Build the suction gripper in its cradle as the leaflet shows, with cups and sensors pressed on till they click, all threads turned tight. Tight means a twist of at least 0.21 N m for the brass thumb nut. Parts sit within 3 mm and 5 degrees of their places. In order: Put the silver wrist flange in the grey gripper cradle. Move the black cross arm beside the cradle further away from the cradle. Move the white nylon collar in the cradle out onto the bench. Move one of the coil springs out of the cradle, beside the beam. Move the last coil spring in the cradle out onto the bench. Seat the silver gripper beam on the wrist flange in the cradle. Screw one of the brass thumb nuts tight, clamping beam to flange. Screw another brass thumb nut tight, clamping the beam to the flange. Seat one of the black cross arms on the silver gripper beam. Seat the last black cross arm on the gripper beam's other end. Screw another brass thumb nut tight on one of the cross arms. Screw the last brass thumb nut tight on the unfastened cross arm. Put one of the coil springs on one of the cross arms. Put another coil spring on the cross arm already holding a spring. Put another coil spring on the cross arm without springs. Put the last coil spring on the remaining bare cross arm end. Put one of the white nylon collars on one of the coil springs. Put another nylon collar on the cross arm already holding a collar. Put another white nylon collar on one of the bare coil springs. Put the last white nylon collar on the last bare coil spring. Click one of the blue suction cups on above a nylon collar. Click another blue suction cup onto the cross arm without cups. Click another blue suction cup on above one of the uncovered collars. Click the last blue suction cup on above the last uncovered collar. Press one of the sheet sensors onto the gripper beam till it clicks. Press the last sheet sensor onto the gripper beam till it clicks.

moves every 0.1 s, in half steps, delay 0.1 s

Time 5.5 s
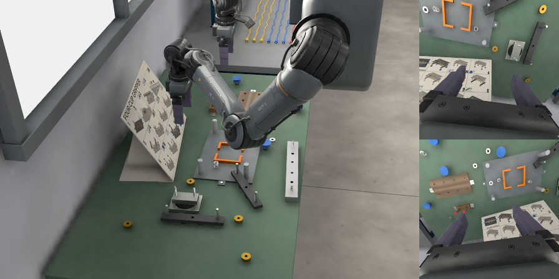C534 R508715699500600500479500402094e558594720 L470729630500600500480500402094e516700559

hold
R507486510502494497500 L489506487499500502500
R519466526506486495500 L473518466499498504500
R531442542510478493500 L453530439499496509500
R547422561514472488500 L435540412495496514500
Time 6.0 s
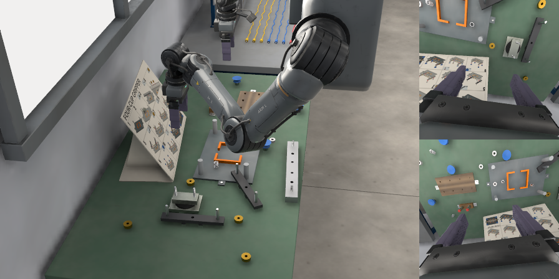C534 R510709703502600503487504401094e561592720 L466732625497600500481499402094e516701557

R559410569515474486500 L426540398496496516500
R567410568512478487500e571442467 L425538392494494518500
R575414564509482487500e578446463 L427532389495496521500
R582418561507488490500e590460464 L428526387495498524500
